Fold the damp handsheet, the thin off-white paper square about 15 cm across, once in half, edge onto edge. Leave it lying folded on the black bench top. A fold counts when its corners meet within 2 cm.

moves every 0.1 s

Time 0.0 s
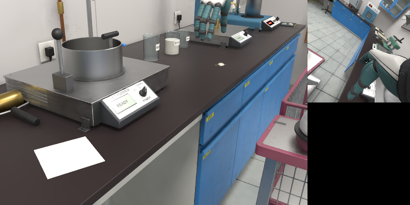C524 R544546479500600500446500416096t515488623i521606624m504606625r487607622e610457436

R502499500i500499500m500499500r500499500
R499499499500502500500
R494500496500506500500t500501500i500498501
R486502491500511500500t500503501i500497501m500499500r500498500
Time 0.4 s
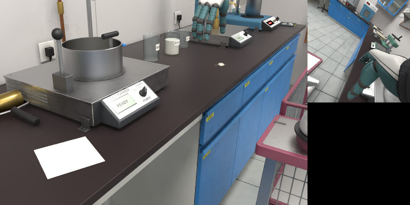C524 R542546478501600500440500420096t515489623i521604625m504606625r487606622e611457436

R479503487500515501500t500510503i500493502m500496500r500497500
R472504483500518501500t500503501i500498501r500497500
R466506480500519500500t500502500m500499500r500499500
R462507477500519500500t500501500i500500499m500500501r500497500
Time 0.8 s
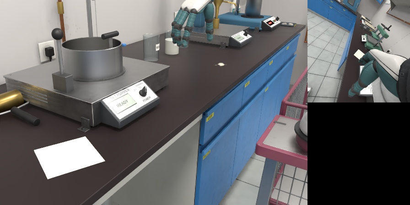C524 R528549469501600500421501439093t515494625i521601626m504603625r488603622e612457433

R462507477500518501500t500506501i500496501m500499500r500496500
R461507476500519501500t500501500i500501500m500499500
R461508477500519501500t500505501i500499501m500497500r500496500
R462509477501519501500t500501499i500497499m500496500
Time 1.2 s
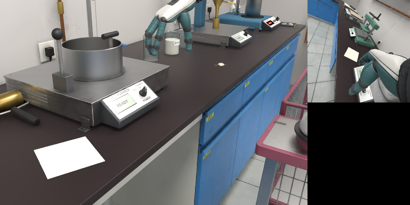C524 R510553459501600500407501464087t515498625i521600626m504601626r488598622e609457433

R463509477501519501500t500502499i500498499r500497500
R462510477500519501500i500499499m500496500r500497500
R462511478500519501500t500502500i500497500m500496500r500497500
R463511478500518501500t500503500i500495500m500495500r500497500
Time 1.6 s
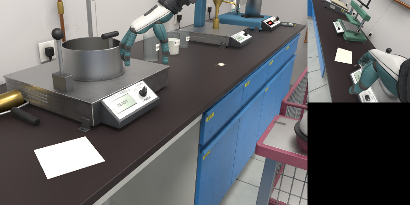C524 R494559449501600500400501492080t515500624i521595626m504595626r488594622e602457435

R466510479500516501500m500496500
R469510481500515501500t500504500i500499500m500500499r500497500
R471511482500515501500t500509501i500497501m500498500
R472512482500515501500t500502500i500498500m500499500e468508489
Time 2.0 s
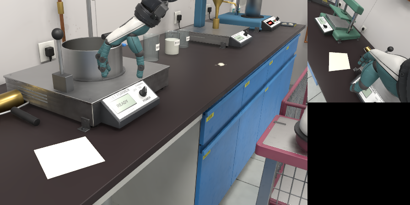C524 R480564440501600499401501514071t515506625i521591626m504593625r488591622e589460434

R471514482500516501500t500501500i500497500m500495501r500498500e465510484
R468517482500518500500i500498499m500496500r500498500e460513475
R466521480501519500500t500501500i500501500m500499500e457518465
R466523481501519501500t500507500i500498500m500499499
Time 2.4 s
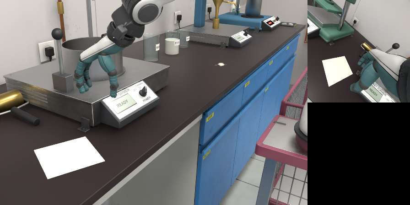C524 R465573431501600500408501540068t515506625i521590626m504589625r488589622e572465423

R469525482500519501500t500499500i500499500
R471530482500520501500m500499500
R474534485500520501500
R478536487500519500500
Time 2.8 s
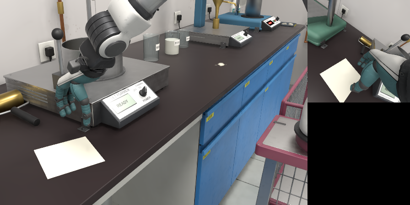C524 R452588424500600499424501565068t515505625i521588625m504588625r488589622e555478407

R483535490500518500500
R489532492501518500500
R493526495501517501500
R497516498500512501500
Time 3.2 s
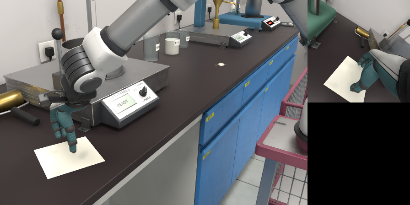C524 R447601421500600500443500582068t515505625i521588625m504588625r488589622e544492395

R499508499500507500500
R501503500500503500500
R501499500
hold
hold
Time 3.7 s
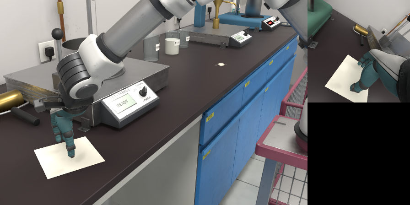C524 R447603420500600500447500585068t515505625i521588625m504588625r488589622e542495393

hold
hold
R502496501
hold
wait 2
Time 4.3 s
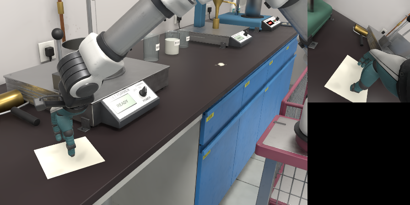C524 R447602421500600500447500585068t515505625i521588625m504588625r488589622e542494393

R503504500
R504509499
R505511499
R505511500e495506499
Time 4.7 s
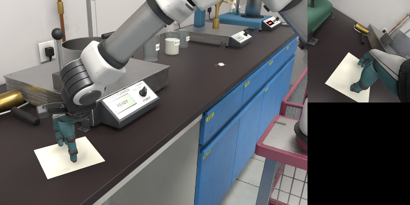C524 R448607420500600500447500585068t515505625i521588625m504588625r488589622e541496392

R504509500
R502506500
R501504500
R501503500
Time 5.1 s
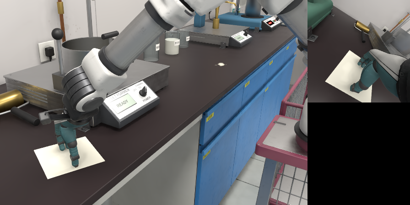C524 R448610420500600500447500585068t515505625i521588625m504588625r488589622e540497392

hold
Rt500501500
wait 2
Ri500499500m500499501r500493500
R502502500t501506500i500496500m500498500
R502501500t501507500
Ri500496500m500497500
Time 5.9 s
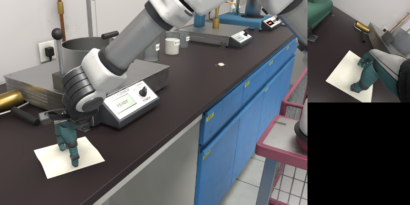C524 R448610420500600500447500585065t515507624i521586625m504587625r488583622e540497392

Rt500507500i500496500m500496500r500498500
Rt500507500i500495500r500497500
R501500500t500507500i500495500m500496500
Rt500507500i500495500m500496500r500497500
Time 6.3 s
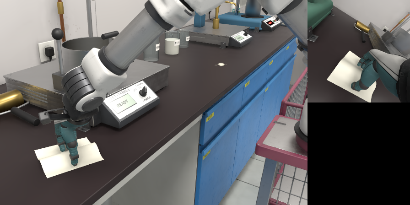C524 R448609420500600500447500585056t515512624i521583625m504583625r488580622e540497392

R502500500t501506500i500495500r500497500
Rt501506500i500495500m500496501r500496500
Rt500506499i500495499m500496500r500496500
Rt500506499i500495500m500496500r500496500
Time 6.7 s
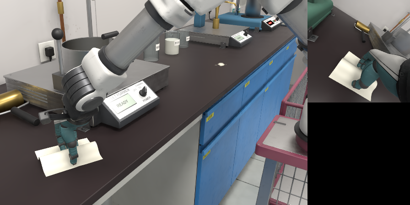C524 R448609420500600500447500585047t515517624i521578625m504579625r488576622e540497392

R501499500t500505499i500496500m500496500r500496500
R501498500t500504500i500496500m500496500r500496500
R502497500t500504500i500496500m500496500r500497500
Rt500504500i500496500r500497500
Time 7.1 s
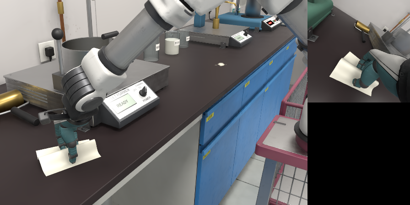C524 R448609420500600500447500585037t515522624i521573625m504574625r488571622e540497392

R501496501t500504500i500496500m500497500r500497500
R501495501t500504500m500497500r500497500
Ri500497500m500497500r500497500
Rt500504500i500497500m500496500r500497500
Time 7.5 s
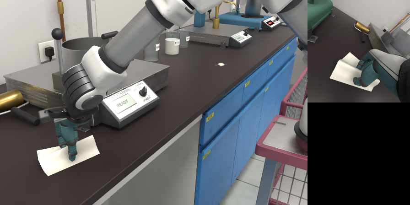C524 R449608420500600500447500585029t515526624i521569625m504571625r488568622e541497392

R501498500i500496500r500497500
Rt500503499m500497500r500497500
Rt500501500m500497500r500496500
Rt500501500i500498500
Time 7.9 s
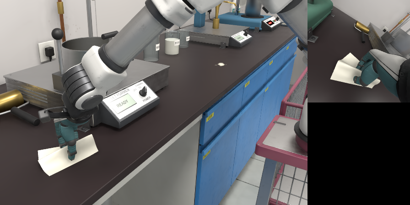C524 R448608420500600500447500585022t516529623i521566625m504567625r488564622e541497392

Ri500499500
Rt500499500m500499500r500498500
Rt500499500
Rt500498500i500501500m500501500r500501500
R501499500t500496500i500504500m500504500r500507500
Rt500493500i500507500m500507500r500511500
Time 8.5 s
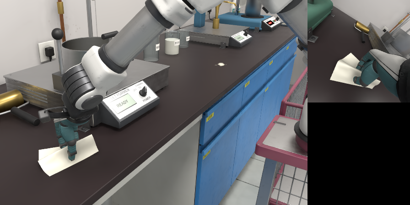C524 R448609420500600500447500585024t515527624i521566625m504567625r488563622e541497392

Rr500510500
Ri500504500
Rt500496500i500504500m500503500r500504500
Rm500503500r500503500
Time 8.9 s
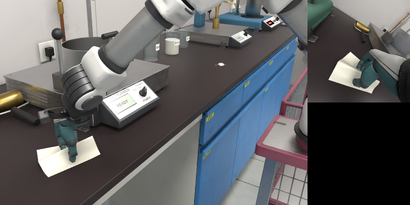C524 R448609420500600500447500585036t515521624i521572625m504573625r488573622e540497392

R502499500
hold
Rt500497500i500503500m500503500r500503500
R501497501
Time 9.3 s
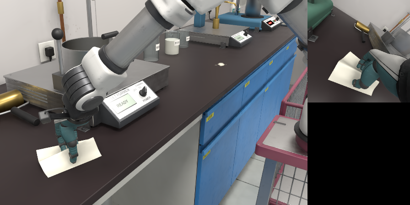C524 R449609420500600500447500585042t515519624i521575625m504576625r488576622e541497392

Rt500496500i500504500m500504500r500504500
R501496500t500496500i500504500m500503500r500504500
R501494500t500496500m500503500
R500493502t500495500i500504500m500504500r500504500
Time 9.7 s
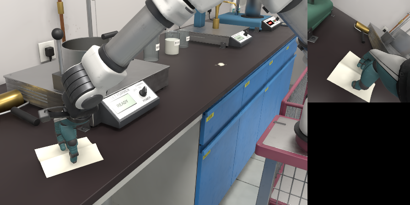C524 R449608420500600500447500585051t515514624i521580625m504580625r488581622e541496392

R499493503
R499493504t500495500i500505500m500505500r500505500
R500492504t500498500i500503500m500503500r500503500
R500492504t500495500i500505500m500505500r500505500
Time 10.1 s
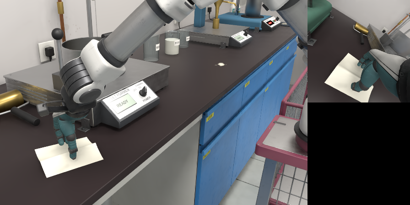C524 R448605422500600500447500585061t515509624i521585625m504585625r488585622e541495394

R499493503
R499494504
R499497504
hold
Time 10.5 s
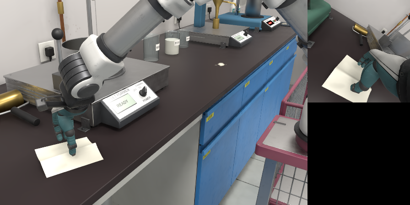C524 R447604423500600500447500585067t515506624i521588625m504588625r488588622e541495395

R501498501
hold
hold
R501502501
R500506502
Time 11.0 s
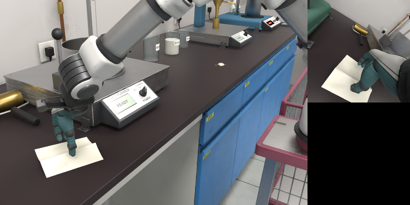C524 R446605424500600500447500585067t515506624i521588625m504588625r488588622e541495395

R500507502
R500507502
R501506501
R501505500
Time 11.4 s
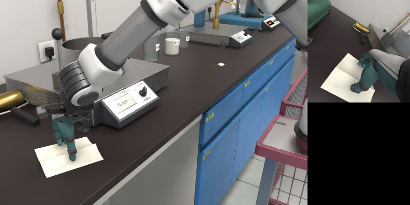C524 R446609424500600500447500585067t515506624i521588625m504588625r488588622e539497394

R501504500
R501503501
Rt500500501
R502501500i500501500
Rm501501501
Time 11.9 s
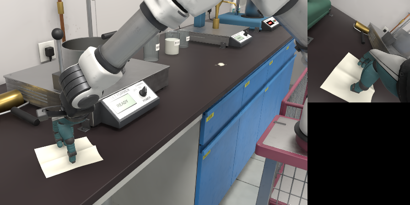C524 R446610424500600500447500585067t515506624i521588625m504588625r488588622e538498394

hold
Ri500499500r500496500
Rt500505500i500496500m500499500r500494500
Rt500509500i500494500m500498500
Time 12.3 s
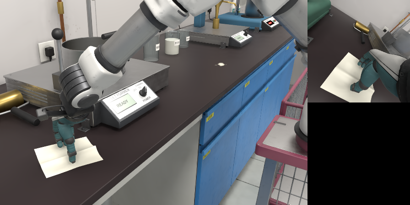C524 R446610424500600500447500585065t515506625i521586625m504587625r488584622e538498394

hold
Rt501509499i500495500m500497500r500497500
Rt501508499i500495500m500496500r500497500
Rt501508499i500494500m500496500r500496500
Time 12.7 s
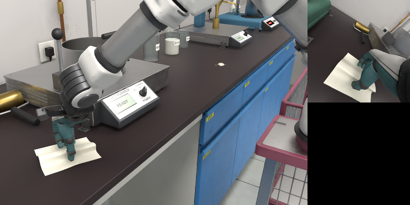C524 R446610424500600500447500585053t515515624i521582625m504584625r488580622e538498394

R502501500t500506500i500493500m500495500r500495500
Rt500505500m500495500r500495500
Rt500502500r500495500
R502500500t500503500i500495500m500496500r500496500
